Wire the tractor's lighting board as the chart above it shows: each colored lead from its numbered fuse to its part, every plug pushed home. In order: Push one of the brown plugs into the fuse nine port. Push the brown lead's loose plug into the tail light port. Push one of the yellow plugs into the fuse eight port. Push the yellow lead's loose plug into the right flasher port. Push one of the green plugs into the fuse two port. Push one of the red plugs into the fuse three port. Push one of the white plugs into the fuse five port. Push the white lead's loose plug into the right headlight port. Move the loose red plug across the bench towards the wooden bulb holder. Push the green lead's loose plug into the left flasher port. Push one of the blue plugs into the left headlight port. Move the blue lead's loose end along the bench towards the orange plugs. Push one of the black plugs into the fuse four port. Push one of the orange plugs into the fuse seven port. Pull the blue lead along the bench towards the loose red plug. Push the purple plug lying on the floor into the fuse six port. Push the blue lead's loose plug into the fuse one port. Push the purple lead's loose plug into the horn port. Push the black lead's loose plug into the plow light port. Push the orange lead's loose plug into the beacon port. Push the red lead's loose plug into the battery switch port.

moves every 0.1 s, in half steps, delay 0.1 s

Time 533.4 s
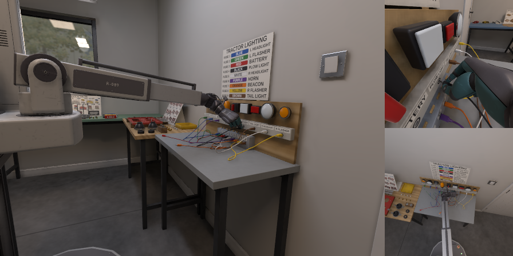C509 R567543523557578525541499409000t518541621i516563622m507532569r492529564l483531556e506504518

Rt502522488i504476492
Rt502524487i504475491
Ri505474491
R503500502i504473490
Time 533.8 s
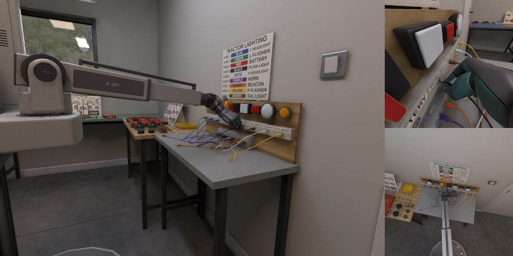C509 R567543523558578525541499409000t518543621i520563623m507532569r492529564l483531556e506504518

R500500500t505525486i501468487
R495500497t505520490i504475492
R495502494t503512495i502484496
Rt502510496i502487497
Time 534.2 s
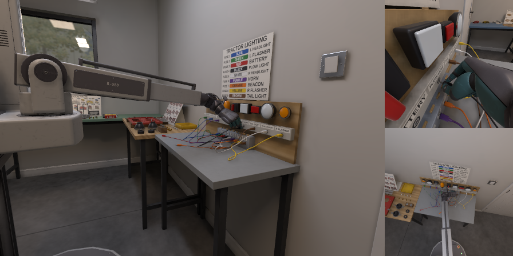C509 R567543523558578526541500409000t518542621i516563622m507532569r492529564l483531556e506504517

R502502497
R506500499i501489497
R507500500t500511495i501490497
R508500503i501490498
